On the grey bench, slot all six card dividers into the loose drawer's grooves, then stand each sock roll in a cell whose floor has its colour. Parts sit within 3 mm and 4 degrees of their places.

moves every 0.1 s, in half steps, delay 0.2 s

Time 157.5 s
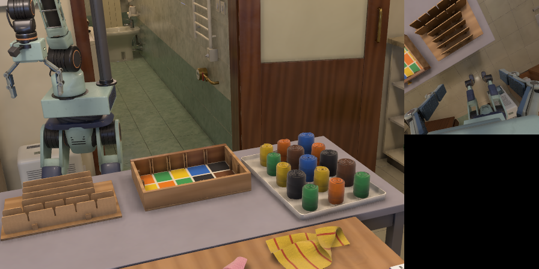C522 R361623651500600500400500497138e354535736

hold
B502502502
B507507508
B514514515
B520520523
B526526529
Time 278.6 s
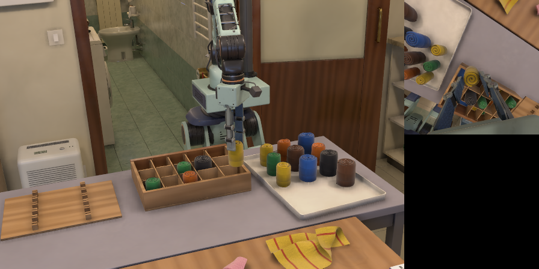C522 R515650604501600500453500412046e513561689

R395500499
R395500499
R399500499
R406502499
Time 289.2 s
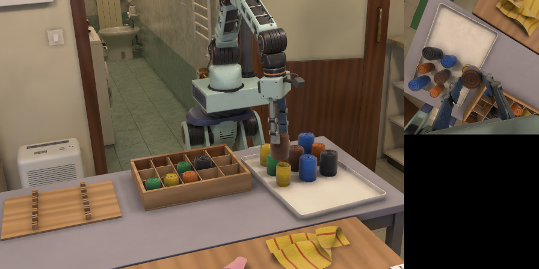C522 R549650612507600496452500412056e526555695

R393500500
R392500498
R395498499
R397500500
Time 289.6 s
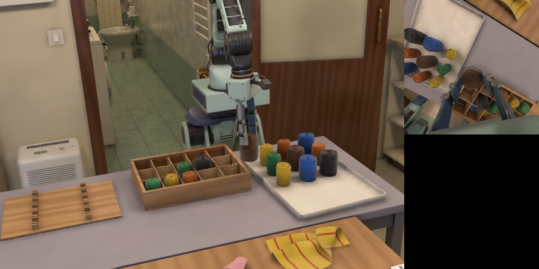C522 R525650612507600497452500412056e516553697

R406502501
R419506500
R445510500
R469512501
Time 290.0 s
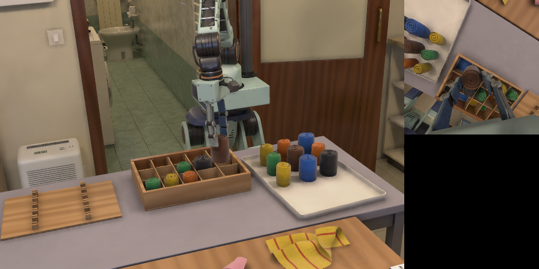C522 R506650612507600497452500412056e507554697

R487510501
R496508500
R500506500
R502504499
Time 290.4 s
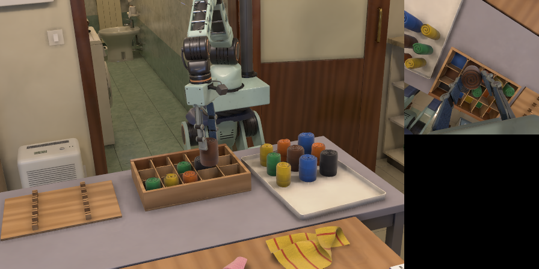C522 R498652612507600497452500412056e504555696

hold
R500500500
hold
R500500500
R500502500
R500514500
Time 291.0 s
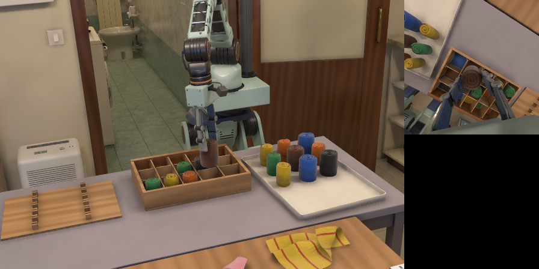C522 R498653612506600497452500412056e504555696

R498530501499500498500
R498550501
R500564500
R502568499
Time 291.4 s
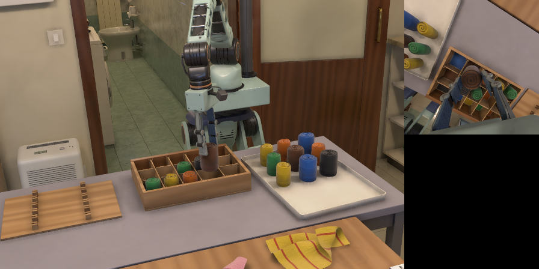C522 R497656612507600497452500412056e503556695

R500560500
R498544501
R501530502
R501518502
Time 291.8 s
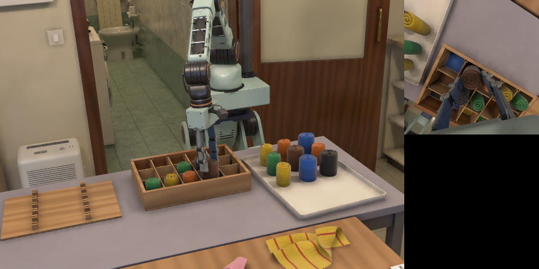C522 R497671612507600497452500412056e502561691

R500510500
R500506500
R500504500
hold
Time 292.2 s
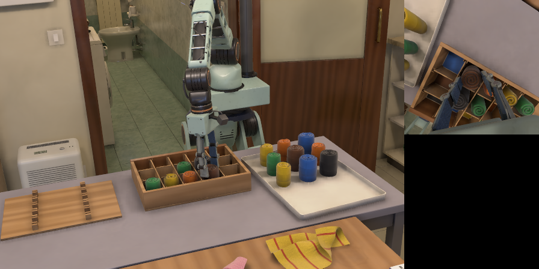C522 R497675612507600496452500412056e502562690

hold
R500502500501500497512
hold
R500502500500500500500
hold
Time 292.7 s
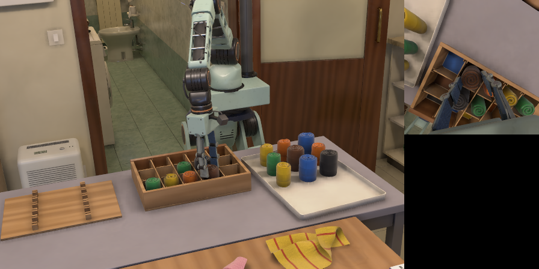C522 R497675612508600496452500412057e501562690

R500492500
R499480498
R506464498500500500495
R519452500
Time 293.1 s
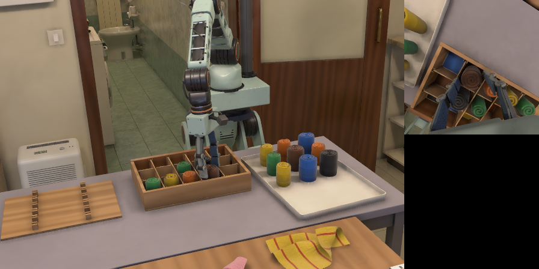C522 R498675612508600496452501412068e501562690

R544456502
R573470505501500502500
R594486506502500503500
R603496505503500505500
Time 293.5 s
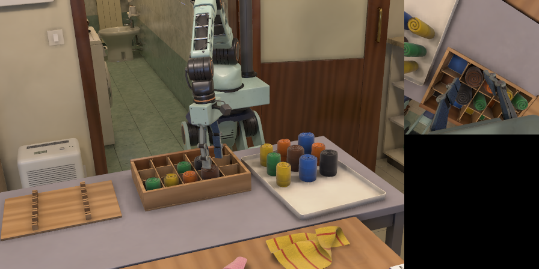C522 R500667612508600496452500412068e504558693

R606500505503500505500
R607500507502500503500
R604500506502500503500
R606500505502500503500
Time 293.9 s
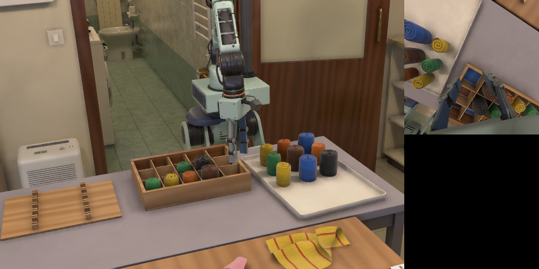C522 R524664613504600498452500412063e515557693

R596502505502500503500
R583506506
R560510504501500502500
R534514502
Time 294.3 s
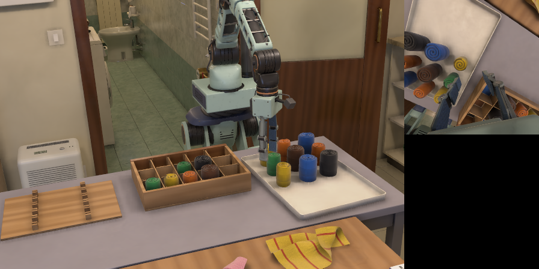C522 R546665615501600500452500412063e526558692

R517514501
R507512500
R503508501
R500506500
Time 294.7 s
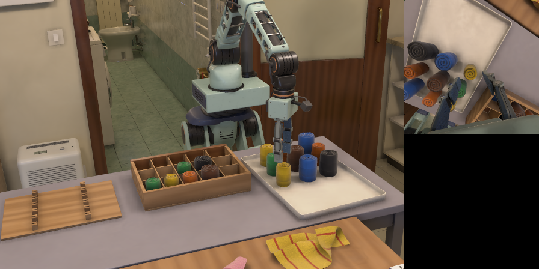C522 R555667615500600500452500412063e531561691

hold
hold
hold
R501512502
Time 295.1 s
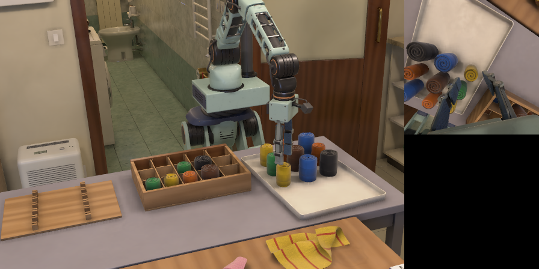C522 R555669615500600500452500412063e531561690

R501524502
R501530502
R499528503
R499520503
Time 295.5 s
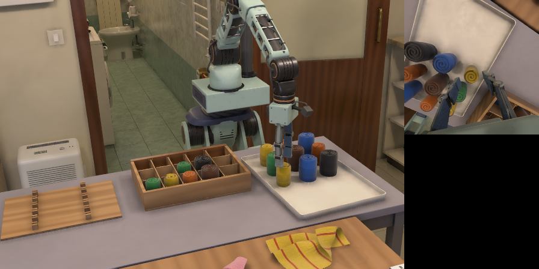C522 R556672615500600500452500412063e532562690

R500512500
R500506500
R500504500
hold
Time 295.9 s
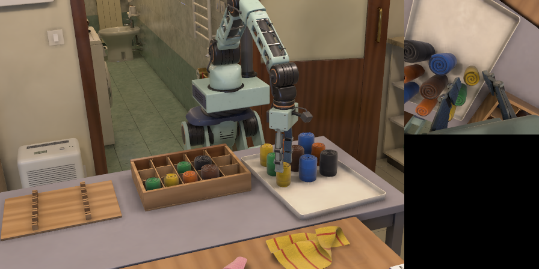C522 R555676616500600500452500412063e532563688

hold
R501500497500500500478
hold
R500500500
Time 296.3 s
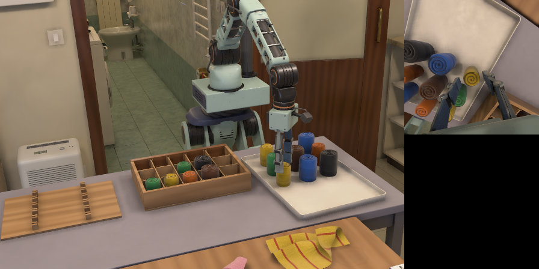C522 R555676616500600500452500412063e532564688

hold
hold
hold
R500492500500500500495
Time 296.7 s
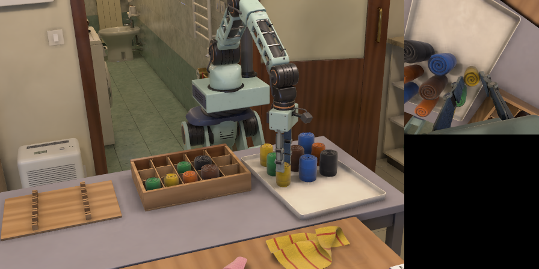C522 R555676616500600500452500412046e532564688

R500478500
R500454500
R500430500
R494416499
R483414499
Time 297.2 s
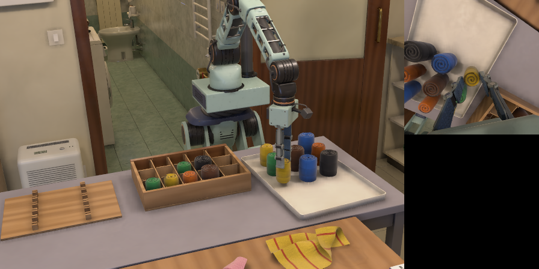C522 R555671615500600500452500412046e532562690

R460428500500500500500
R432452501
R407474500
R397490500
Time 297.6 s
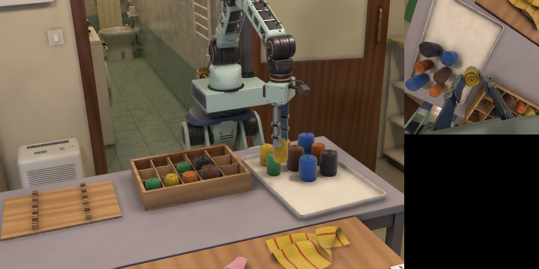C522 R553655615500600500452500412046e529555695

R393498500
R393502500
R391502501
R390500500
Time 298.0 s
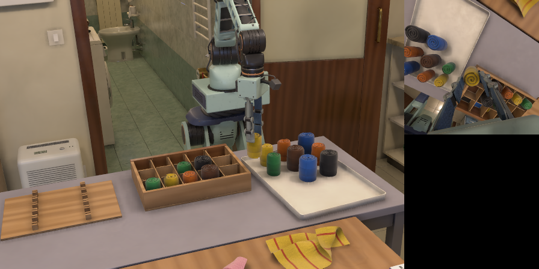C522 R530650616501600500452500412046e519552698

R390498500
R391500501
R391500501
R394500502
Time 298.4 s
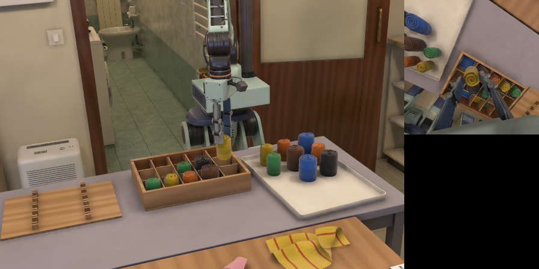C522 R506650616501600500452500412046e510552699

R393500500
R393500500
R393500500
R391500501
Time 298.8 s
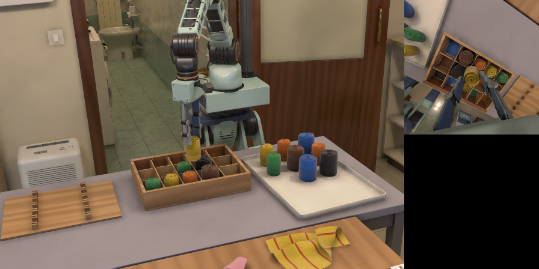C522 R483650616501600500452500412046e501555698

R398502501
R410504501
R431508500499500503500
R457512499
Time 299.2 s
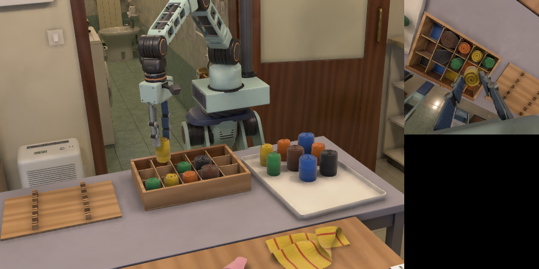C522 R460650616501600500452501412046e490560695

R478512500
R492510498
R500508500
R503506501
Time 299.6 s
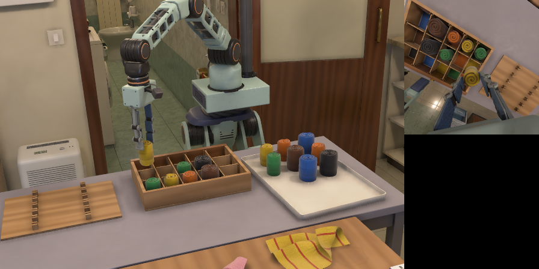C522 R449652616500600500452500412046e485565694

R500502500
hold
R500500500
hold
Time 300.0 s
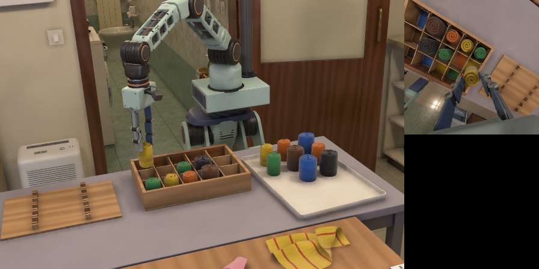C522 R449653616500600500452500412046e485565694

hold
R501514502
R501530502
R501552502
R500566500501500497500
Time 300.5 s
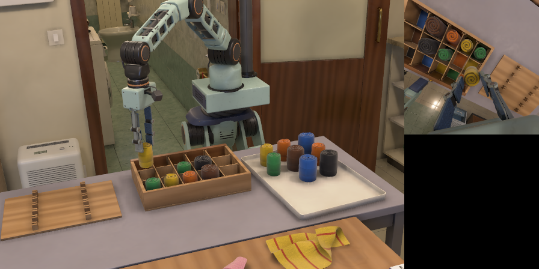C522 R449654617500600500452500412046e485565694

R500568500
R500562500
R500544500498500501500
R500530500
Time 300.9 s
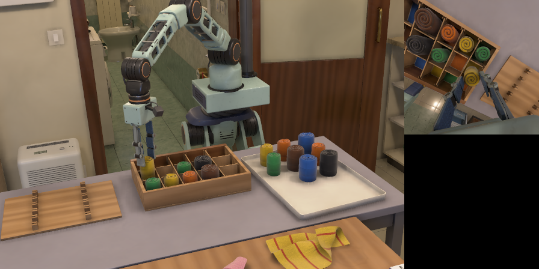C522 R449666617501600500452501412046e483569691

R500518500
R500512500
R500506500
R501504502
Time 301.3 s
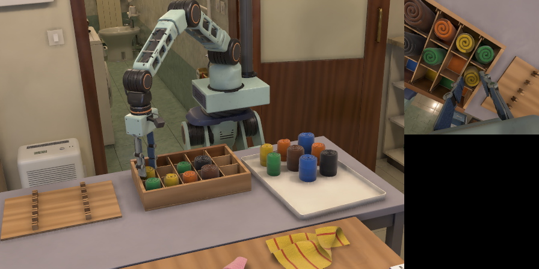C522 R449675616501600500452500412046e483572690

hold
hold
R500500500500500500500
hold
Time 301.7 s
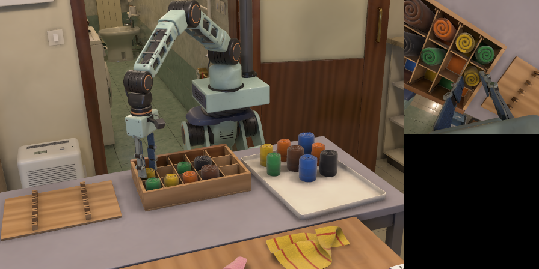C522 R449676616500600499452500412046e483571690

hold
hold
R500500500500500500511
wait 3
R500496500
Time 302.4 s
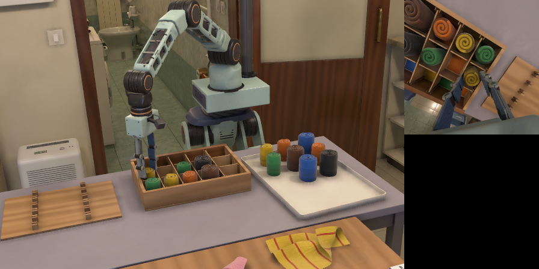C522 R449676617500600499452500412054e483571690

R500484500502500499500
R504470500502500499517
R514456500
R537452502
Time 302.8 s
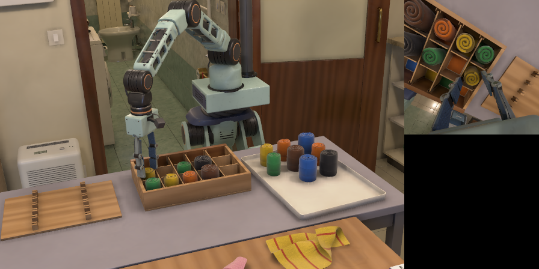C522 R449675617501600500452500412057e483571690

R567464504
R591482505
R600494504
R603498505500500500500
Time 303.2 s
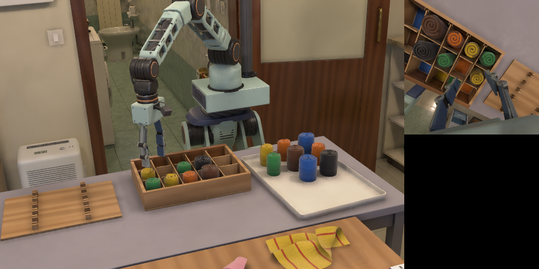C522 R455666617501600500452500412074e488565693

R606500505
R606500505
R606500505
R606500505
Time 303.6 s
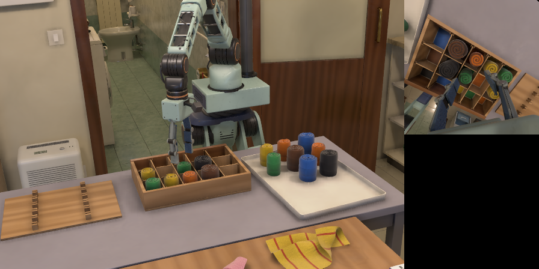C522 R477665618500600500452500412074e499558695

R604500506
R606498505
R606500505
R603500505
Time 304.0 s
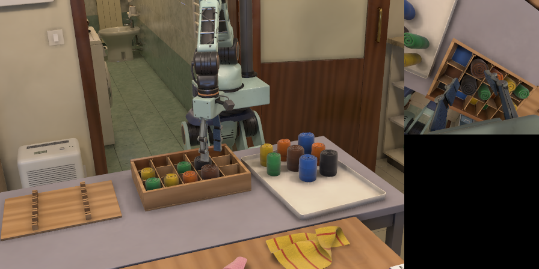C522 R503665619500600500452500412074e508554697

R607500507
R607500507
R606500505
R603500505
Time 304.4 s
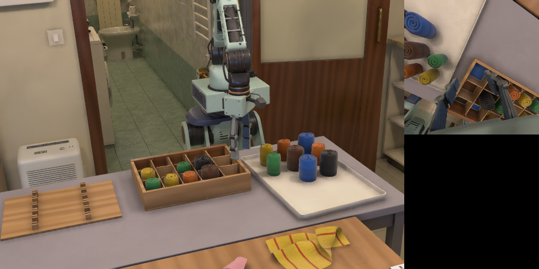C522 R526665621500600500452500412074e518553697

R607500507
R604500506
R603502505
R599504505
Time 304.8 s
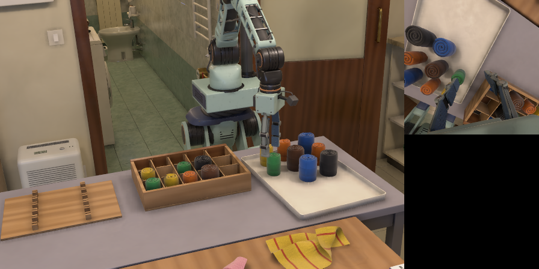C522 R549665622500600500452500412074e528554696

R586506504
R567508504
R543512503
R523514502
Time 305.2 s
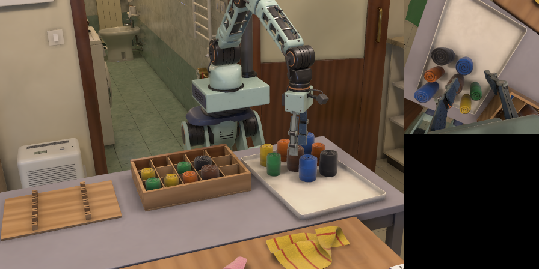C522 R570665623500600500452500412074e537558695

R506512498
R502508499
R500506500
hold
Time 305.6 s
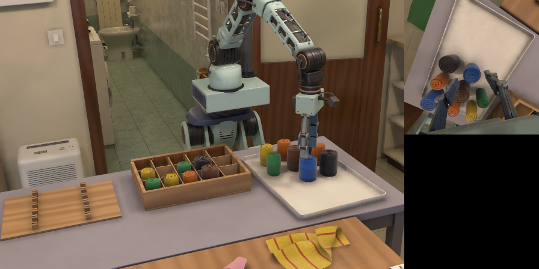C522 R576668623500600500452500412074e541560694

hold
hold
R500512500
R500524500
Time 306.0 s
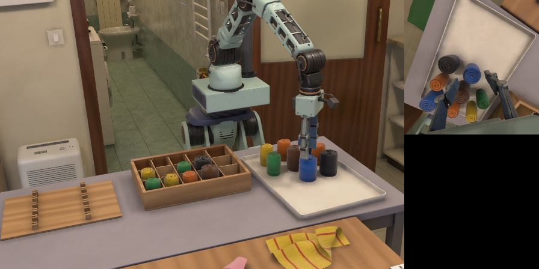C522 R576669623501600500452500412074e541560693

R500530500
R501524497
R500516500
R500512500
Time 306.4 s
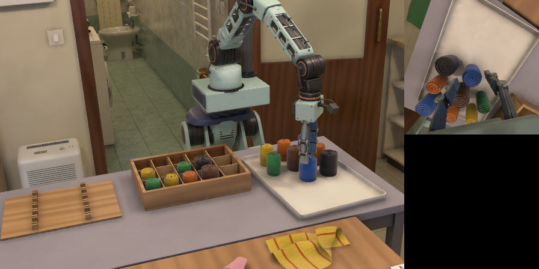C522 R576674623501600500452500412074e541562692

hold
R500504500
R500502500500500500478
hold
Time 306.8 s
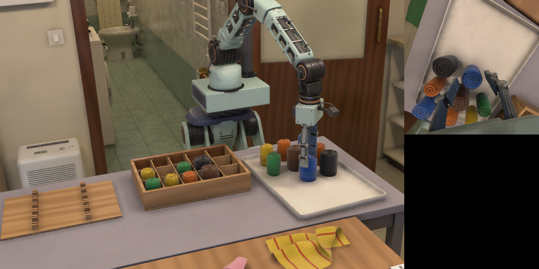C522 R576676623501600500452500412074e542563691

hold
hold
hold
hold
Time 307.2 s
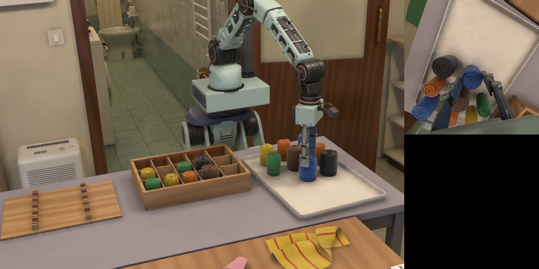C522 R576676623501600500452500412057e542563691

R500496500
R500484500
R500468500
R500440500
R497418499
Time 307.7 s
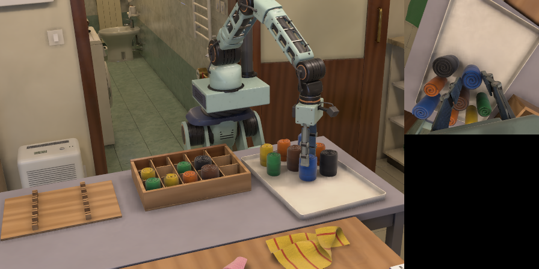C522 R576675623501600500452500412056e541563691

R487408499
R472416497
R445440493
R421464492
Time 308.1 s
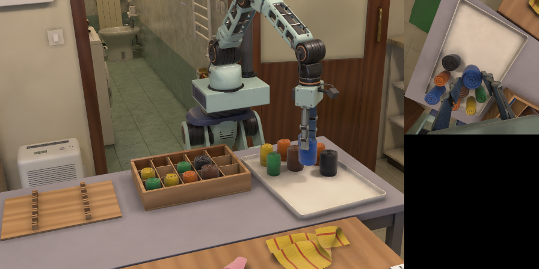C522 R576661623501600500452500412056e539557696

R401484490
R391494490
R389500491
R394500490
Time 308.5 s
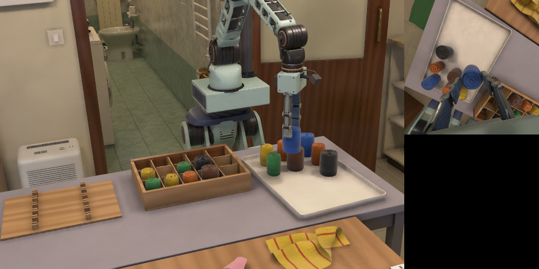C522 R559649621501600500452500412056e531552700

R391500490
R393500488
R401502490
R416506492
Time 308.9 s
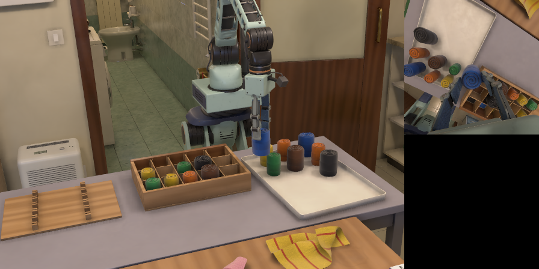C522 R539649620501600500452500412056e522550700

R442508495
R465512497
R486512497
R494510499
